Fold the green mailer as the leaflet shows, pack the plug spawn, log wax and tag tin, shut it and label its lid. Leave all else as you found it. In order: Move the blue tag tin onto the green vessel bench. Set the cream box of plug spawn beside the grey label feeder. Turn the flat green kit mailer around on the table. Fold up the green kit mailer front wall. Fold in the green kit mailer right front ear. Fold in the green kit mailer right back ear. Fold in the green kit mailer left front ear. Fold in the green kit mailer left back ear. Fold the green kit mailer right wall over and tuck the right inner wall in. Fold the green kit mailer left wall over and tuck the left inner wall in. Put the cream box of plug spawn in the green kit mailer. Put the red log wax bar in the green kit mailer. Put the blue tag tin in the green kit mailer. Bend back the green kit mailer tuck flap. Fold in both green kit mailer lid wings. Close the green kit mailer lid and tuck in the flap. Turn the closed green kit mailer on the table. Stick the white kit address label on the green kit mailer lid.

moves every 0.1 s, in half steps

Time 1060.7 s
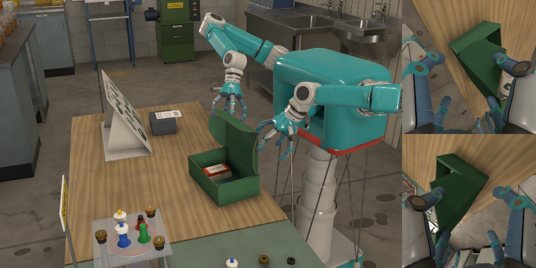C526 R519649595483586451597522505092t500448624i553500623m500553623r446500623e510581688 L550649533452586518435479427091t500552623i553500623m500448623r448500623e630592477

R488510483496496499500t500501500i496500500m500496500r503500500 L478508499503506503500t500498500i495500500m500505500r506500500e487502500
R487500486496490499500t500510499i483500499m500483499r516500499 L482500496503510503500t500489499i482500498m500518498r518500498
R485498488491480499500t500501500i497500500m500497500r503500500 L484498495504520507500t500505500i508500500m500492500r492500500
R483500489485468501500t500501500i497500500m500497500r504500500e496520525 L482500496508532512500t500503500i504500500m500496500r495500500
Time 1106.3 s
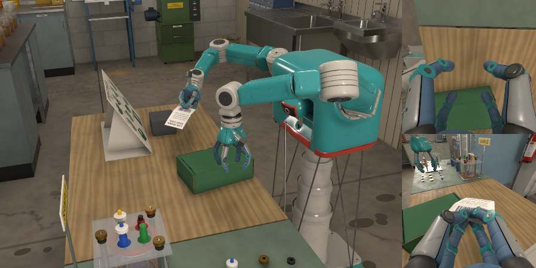C526 R481644607488524404432568526000t500494623i506500623m500506624r493500623e518617723 L519653512501600494452496412063t500538623i538500623m500462623r461500624e583581488

R511508422500452500500e450530418
R519508426502452499500
R527504431503450501500
R532506438502452499500
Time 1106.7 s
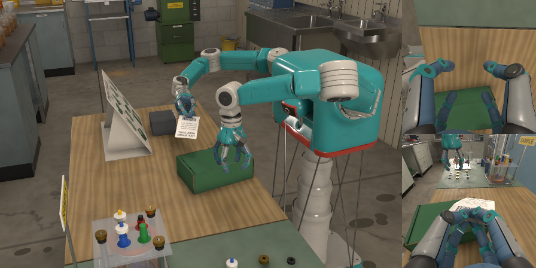C526 R485647590523524406427568500000t500494623i506500623m500506624r493500623e508623704 L519653512501600494452496412063t500538623i538500623m500462623r461500624e583581488

R532504447500456500500
R535504454500458500500
R534502463500462500500
R533500472502468499500
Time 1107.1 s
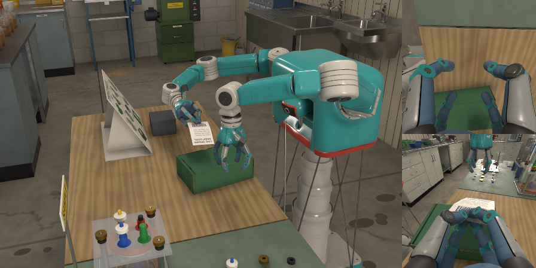C526 R493648580552524418431569477000t500494623i506500623m500506624r493500623e504627685 L519653512501600494452496412063t500538623i538500623m500462623r461500624e583581488

R527498480502474499500
R521500487499480498500
R514498491499488498500
hold
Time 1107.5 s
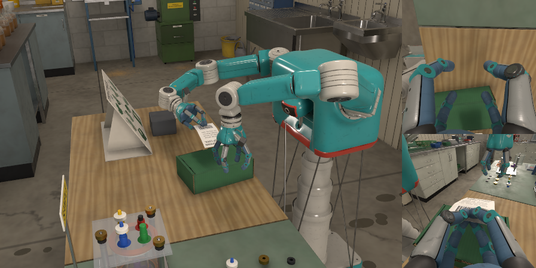C526 R497648577564524427436570467000t500494623i506500623m500506624r493500623e503628676 L519653512501600494452496412063t500538623i538500623m500462623r461500624e583581488

hold
R503502501
R501526497501498497500i479499484m499483489r514499491
R501552496502498495500i479499484m499483489
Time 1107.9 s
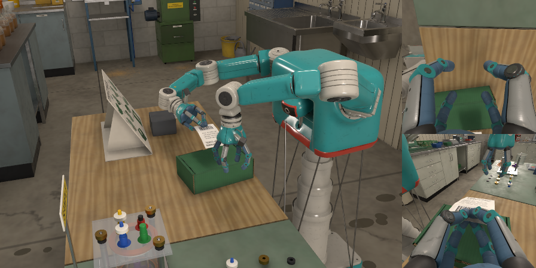C526 R498651577565524428437570466000t500494623i506500623m500506624r493500623e504629675 L519652512501600494452496412063t500538623i538500623m500462623r461500624e583580488

R500564494504498492500i479499484m499483489
R499562496504498492500i479499484m499483489
R499554498m499483489
R501546502504500501500m499483489r514499492
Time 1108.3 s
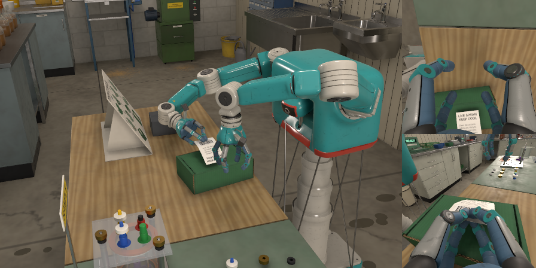C526 R497664576567522429441574467000t500494623i506500623m500506624r493500623e505637670 L519653512501600494452496412063t500538623i538500623m500462623r461500624e583581488

R499530504515498507500m499483489r514499492
R499518504531498515500m498483489
R501512502539498520500m498483489r514499491e490440491
R501512504541498522500m498483489r514499491
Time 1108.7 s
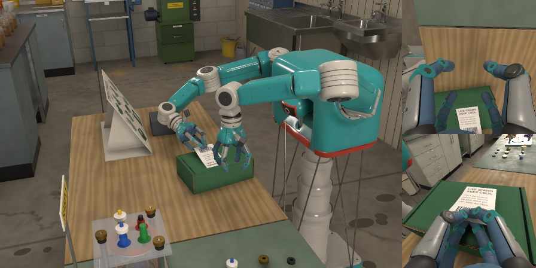C526 R497670577566537434436574478000t500494623i506500623m500506624r493500623e504631668 L519653512501600494452496412063t500538623i538500623m500462623r461500624e583581488

R501506502526498514500m498483489r514499491
Rm498483489
R501498502503500501500m498483489r514499492
Rm498483489r514499492
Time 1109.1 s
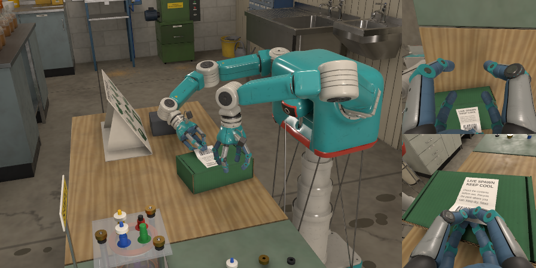C526 R497672577563552442430571489000t500494623i506500622m500506624r493500623e504626666 L519653512501600494452496412063t500538623i538500623m500462623r461500624e583581488

Rm498483489r514499492
R503496501501500502500t500508496i484500489m499487492r511499494
R504496499507504508500t500503499i494500497m500495498r504500498
R505494496514508516500t500499500i501500500m500501500r499500500
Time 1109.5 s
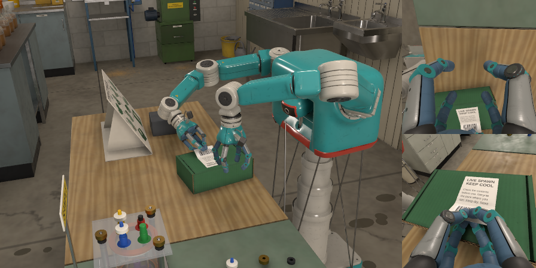C526 R497672577561556443428569492000t500493624i507500623m500506624r493500623e504625666 L519653512502600494452496412063t500538623i538500623m500462623r461500624e583581488

R507492496518508521500t500498500i502500500m500502500r498500500
R509494495518508521500t500497499i503500499m500503499r497500499
R509496497518508521500t500496499i504500499m500504499r496500499
R509496497520510521500t500489499i509500500m500512500r491500500
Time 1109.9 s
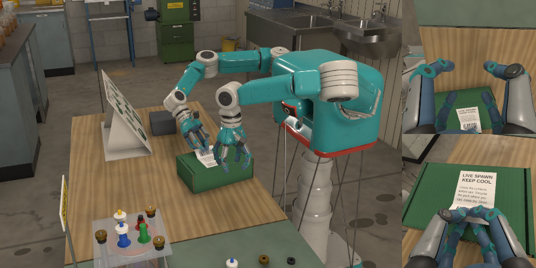C526 R497672576549570447419559503004t500491623i509500623m500508623r490500623e503615667 L519653512501600494452496412063t500538623i538500623m500462623r461500624e583581488

R509494495520510521500m500513500
R508494493518508521500t500494500m500514500
R507496496517508519500m500511500
R507496496519508519500
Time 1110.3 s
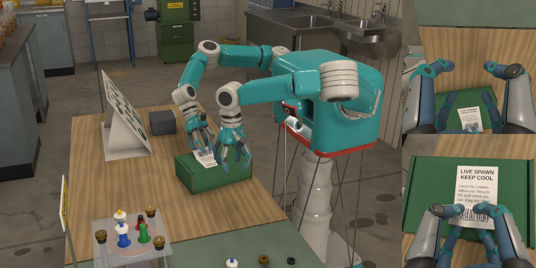C526 R498672575533583456412544517024t500481623i517500623m500519622r482500623e505604664 L519653512501600494452496412063t500538623i538500623m500462623r461500624e583581488

R509496495520508521500m500504501
R509496495517508519500
R505496496511506513500m500500501
Rm500498501e501502496
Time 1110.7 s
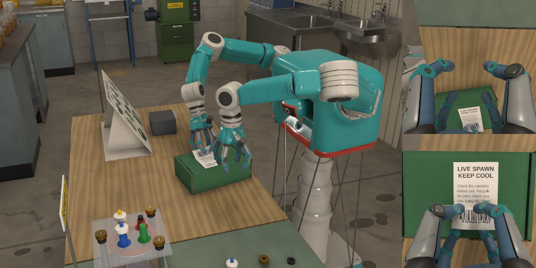C526 R499671575518592466408528528030t500482623i518500623m500525623r482500623e508596658 L519653512501600494452496412063t500538623i538500623m500462623r461500624e583581488

R503498501503500501500t500496500i504500500m500500501r496500500e494520506
R504498499513500508500
R507498496527502516500
R508498491537502521500m500498499
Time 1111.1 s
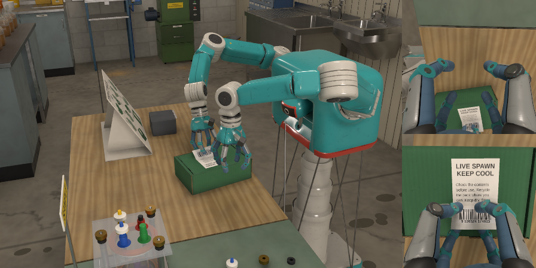C526 R499671574512596476407519531033t500478623i521500623m500525624r479500623e509595654 L519653512502600494452496412063t500538623i538500623m500462623r461500624e583581488

R506502494541502522500
R504502494546500522500
R504502492546500522500
R504506494534500518500m500499500
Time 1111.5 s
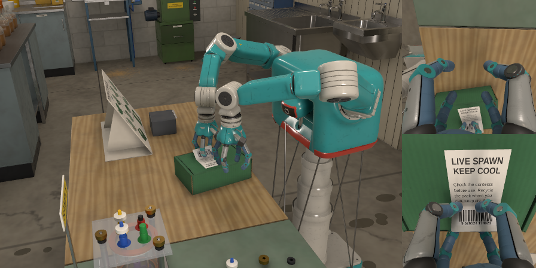C526 R499672574498600505406496533032t500478623i522500623m500523623r478500623e519593635 L519653512502600494452496412063t500538623i538500623m500462623r461500624e583581488

R504510499521500512500
R503508501510500505500
R501508502
hold
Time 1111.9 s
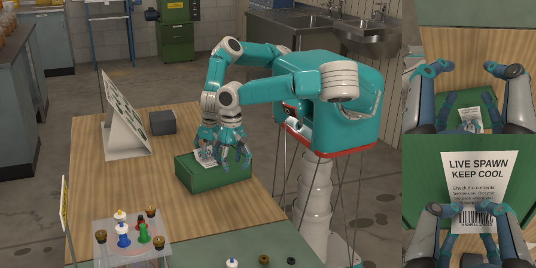C526 R500673573491598518407485532030t500479622i521500623m500522623r478500623e522595629 L519652512501600494452496412063t500538623i538500623m500462623r461500624e583581488

Rt500499501i501500501
Rt500495501i505500501m500504500r496500500
R499508504t500484501i516500501m500512500r488500500
R498506505t500475501i525500500m500517500r483500500
R500506506t500473501i527500500
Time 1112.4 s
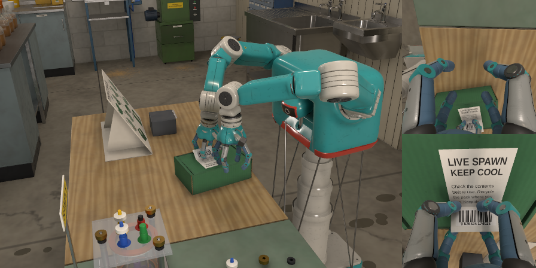C526 R499673573491598518407485533045t500472622i528500622m500531623r469500623e522595629 L519653512501600494452496412063t500538623i538500623m500462623r461500624e583581488

R502506506t500475500i525500499
Rt500480500i520500499
R503508503t500485500m500502500
R504508505t500499501i499500501m500496499r504500499
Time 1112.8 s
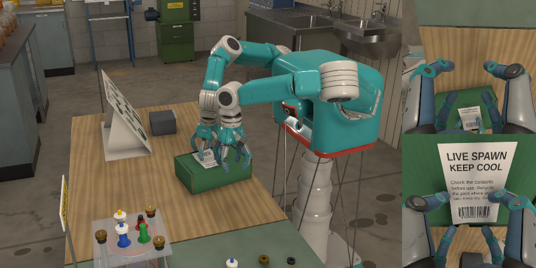C526 R499672574491598518407485533072t500454622i546500621m500539623r461500623e522594630 L519653512501600494452496412063t500538623i538500623m500462623r461500624e583581488

R504508505t500512500i484500500m500487497r513500497
R502508506t500520498i473500497m500478494r522500494
Rt500523496i470500494m500477493r523500492
R496504508t500499501i504500502m500511502r489500502
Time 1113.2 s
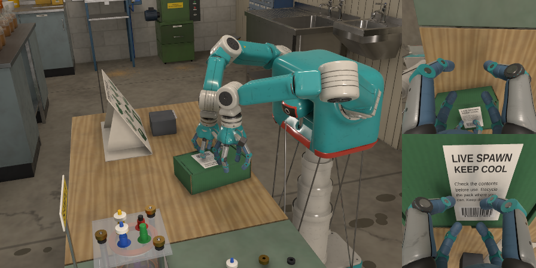C526 R499673575491598518407486532041t500468621i526500620m500522619r479500619e521594631 L519653512501600494452496412063t500538623i538500623m500462623r461500624e583581488

Rt500491503
R499498504t500486504m500520505
R504500505t500487503i512500502
R503494503495500498500t500488502i510500501
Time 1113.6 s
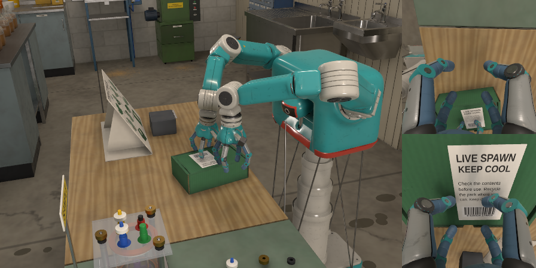C526 R498672576491598518407485533062t500464623i535500623m500538623r462500623e521594632 L519652512501600494452496412063t500538623i538500623m500462623r461500624e583581488

R504486499489500493500t500489501i509500501
R504486499490498495500i504500500
Rt500503499i499500500
R502496499498500501500t500506499
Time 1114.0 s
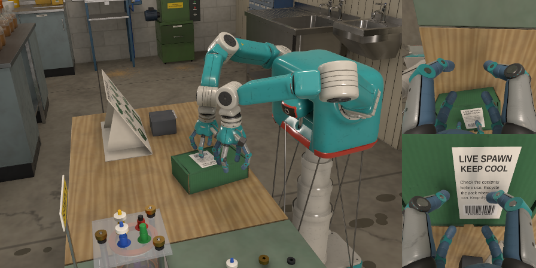C526 R499671576494599513406490533073t500453624i543500623m500539623r460500623e519592635 L519653512502600494452496412063t500538623i538500623m500462623r461500624e583581488

hold
R500498500497500499500
R490500491485500493500t500502500i499500500
R480502479472500486500t500501500
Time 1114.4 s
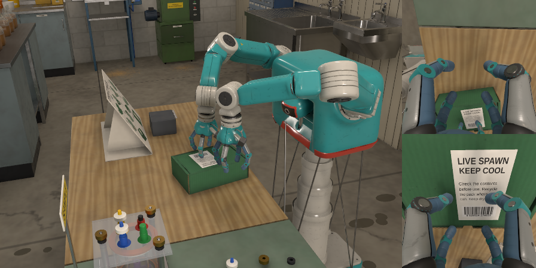C526 R498671574496600508406493533067t500459623i541500623m500539623r460500623e518593637 L519652512501600495452496412063t500538623i538500623m500462623r461500624e583581488

R480506484477500489500
R491510492487500494500
R501510496
R502510499
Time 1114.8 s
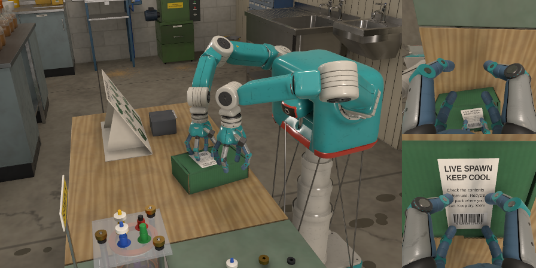C526 R495673572501600496406503533066t500460623i540500623m500539623r460500623e515597640 L519653512501600494452496412063t500538623i538500623m500462623r461500624e583581488

R501506502
hold
Rm500501500
hold
hold
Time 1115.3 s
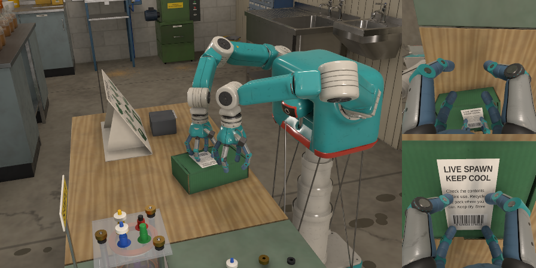C526 R495674572501600496406502534066t500460623i540500623m500539623r460500623e515597640 L519653512501600494452496412063t500538623i538500623m500462623r461500624e583581488

R502494499503500501500
R506484494
R519482468503500503500
R530488445505500502500
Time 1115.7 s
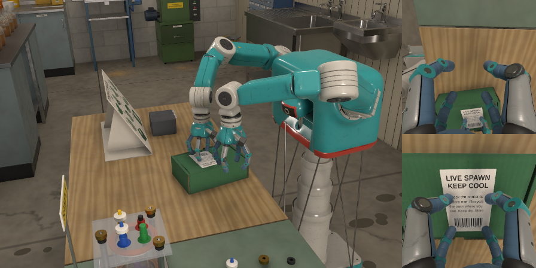C526 R497671567500600499406500534067t500460623i540500623m500540623r460500623e517597636 L519652512502600494452496412063t500538623i538500623m500462623r461500624e583581488

R525500455
R509508484
R499512503
R501512502
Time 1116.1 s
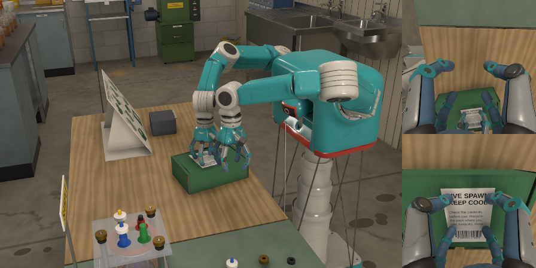C526 R499673563500600500406500534067t500460623i540500623m500540623r460500623e520600630 L519652512501600494452496412063t500538623i538500623m500462623r461500624e583581488

R504508499
hold
R501496504499500498500e501492502
R500484506
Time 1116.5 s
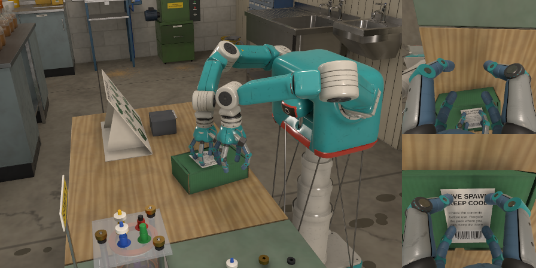C526 R499673563500600499406501534067t500460623i540500623m500540623r460500623e520599631 L519653512501600495452496412063t500538623i538500623m500462623r461500624e583581488

R496482518497498499500
R491490529
R491500522500500500500
R496508508
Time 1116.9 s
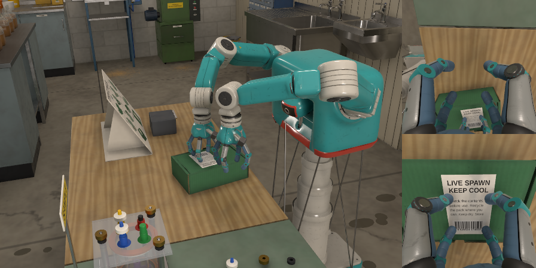C526 R497672567501600498406501533067t500460623i540500623m500540623r460500623e518597635 L519653512502600494452496412063t500538623i538500623m500462623r461500624e583581488

R501512502
R503510501
R503506501
hold
Rt500503500i497500500m500497500r503500500
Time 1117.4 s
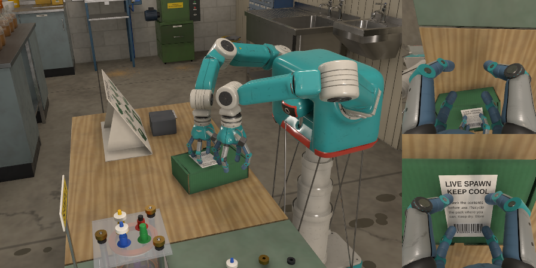C526 R497673567500600498406501533067t500460623i540500623m500540623r460500623e517598635 L519652512501600494452496412063t500538623i538500623m500462623r461500624e583581488

Rt500512500i488500500m500488500r512500500
hold
Rt500512500i488500500m500488500r512500500
Rt500511500i488500500m500488500r512500500
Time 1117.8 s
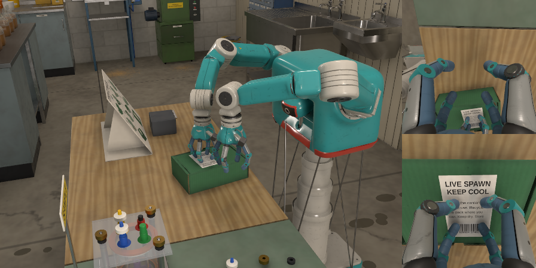C526 R497673567500600498406501533043t500473623i531500623m500529623r470500623e518598635 L519653512501600494452496412063t500538623i538500623m500462623r461500624e583581488

Rt500505500i488500500m500490500r511500500
Rt500505500i495500500m500495500r505500500
Ri494500500m500496500r505500500
Rt500506498i492500497m500493497r507500497
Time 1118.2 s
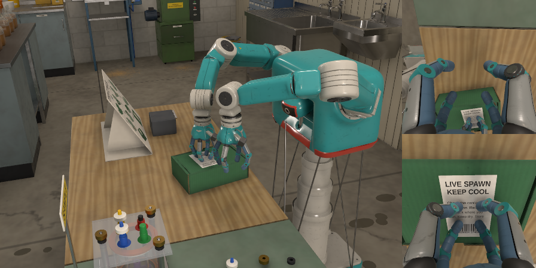C526 R497673567500600498406501533031t500478623i524500623m500522623r477500623e517598635 L519653512501600494452496412063t500538623i538500623m500462623r461500624e583581488

Rt500512495i483500493m500483493r516500493
Rt500514494i481500491m500481491r518500491
Rt500511495i485500492m500484492r515500493
Rt500492504i510500505m500511505r491500505
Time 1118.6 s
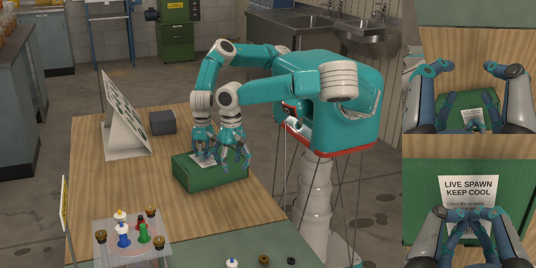C526 R497674567501600498406501533002t500491618i507500616m500507617r493500616e517598635 L519653512502600494452496412063t500538623i538500623m500462623r461500624e583581488

hold
Ri512500506r488500506
Rt500492504
Rt500493502i504500502m500505502r495500502
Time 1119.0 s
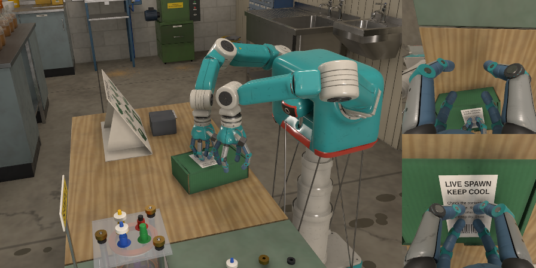C526 R497674567500600498406501533022t500483622i518500622m500518622r482500622e517598635 L519652512501600494452496412063t500538623i538500623m500462623r461500624e583581488

R500498500t500493502i504500502
Rm500504502r496500502
Ri503500501r497500501
Ri503500501
R503500501
Rt500499501
R503504501t500500501
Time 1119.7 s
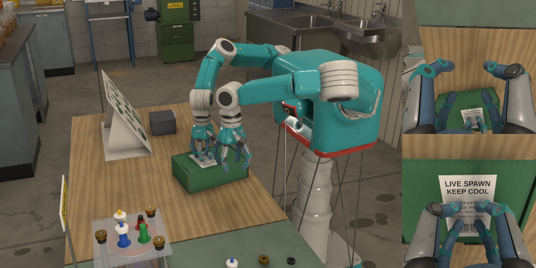C526 R497673567501600498406501533030t500477624i521500624m500521624r479500623e518598635 L519653512501600494452496412063t500538623i538500623m500462623r461500624e583581488

R504508501
Rt500501500m500501500
Ri501500500r500500501
Rt500501500r501500500
hold
Ri500500499m500499500
Rt500502500
Ri499500500
Rt500502499m500498500
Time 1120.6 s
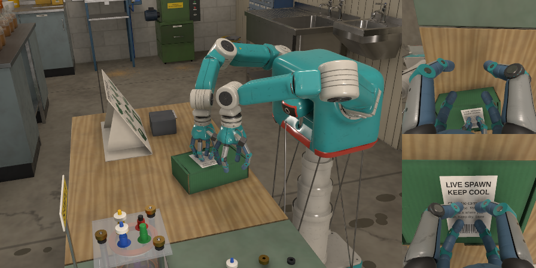C526 R497673567501600498406501533028t500480623i521500623m500521623r479500623e518598635 L519652512501600494452496412063t500538623i538500623m500462623r461500624e583581488

Rr501500500
R501508502i499500500
Rm500498500
hold
Rt500499500
Ri499500500
R503504501
R503490501
R503472503t500496500i504500500m500504500r495500500
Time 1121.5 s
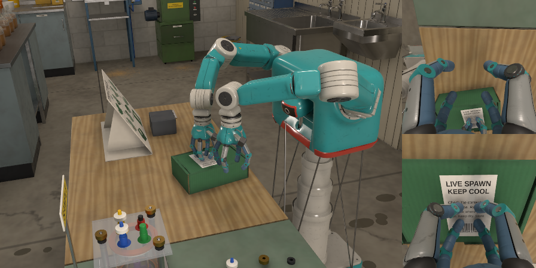C526 R497672567501600498406501533027t500480623i520500623m500519623r480500623e518598635 L519653512502600494452496412063t500538623i538500623m500462623r461500624e583581488

R507450508t500487500i513500500m500513500r487500500
R514436516t500480500i521500500m500522500r479500500
R517424524t500482500i519500500
R519416530t500489500
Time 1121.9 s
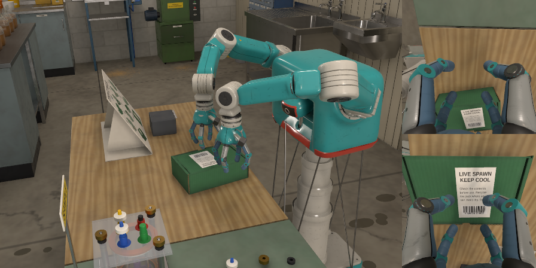C526 R500658571500600498406501534064t500460623i538500623m500538624r462500624e518589640 L519653512501600494452496412063t500538623i538500623m500462623r461500624e583581488

R524414532
R524414534e512440540
R522414533e515444537
R521420531r499500500e516452533
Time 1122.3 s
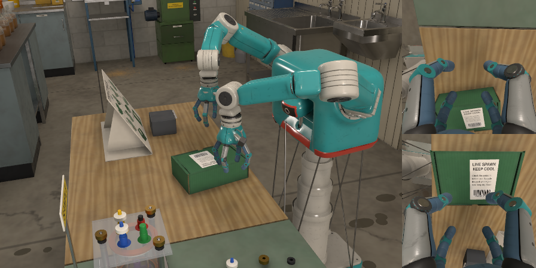C526 R504640578501600498406501534070t500458623i542500623m500542623r459500623e520576648 L519653512501600495452496412063t500538623i538500623m500462623r461500624e583581488

R515450518e509472520
R506480506
hold
R500500500
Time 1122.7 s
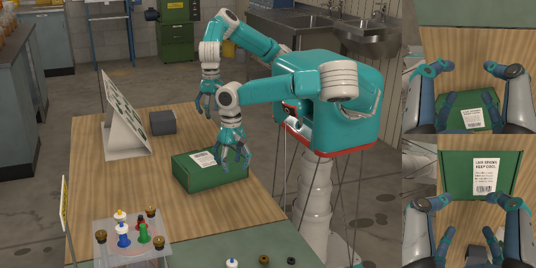C526 R505636580501600498406501534070t500458623i542500623m500542623r458500623e521572651 L519653512501600494452496412063t500538623i538500623m500462623r461500624e583581488

hold
hold
hold
hold
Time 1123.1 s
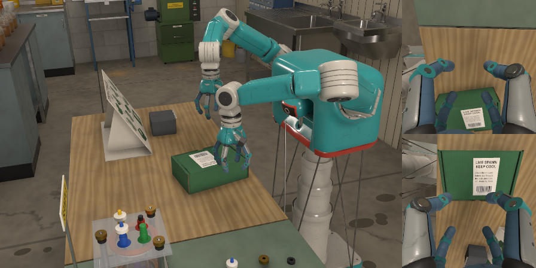C526 R505636580501600498406501534070t500458623i542500623m500542623r458500623e521572651 L519653512501600494452496412063t500538623i538500623m500462623r461500624e583581488

hold
hold
hold
hold
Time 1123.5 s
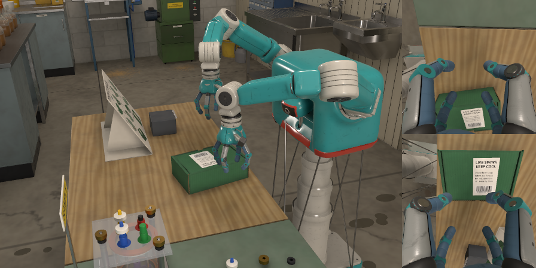C526 R505636580501600498406502534070t500458623i542500623m500542623r458500623e521572651 L519653512501600494452496412063t500538623i538500623m500462623r461500624e583581488

done
